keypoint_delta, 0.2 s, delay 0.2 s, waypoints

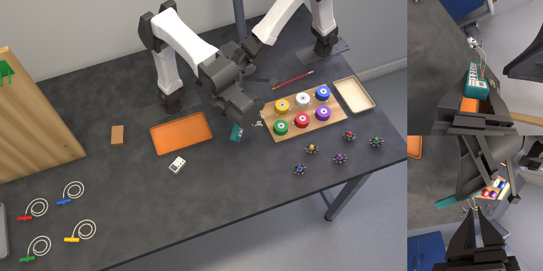R 58 868 586, 51 82 26, 44 -50 75, 12. L 56 932 590, -19 37 -91, -58 -79 -20, 29. Camera 1863, -5 87 50, 100 6 0

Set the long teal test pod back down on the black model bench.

R473472483490524481578428507 L548472519503498500465494504
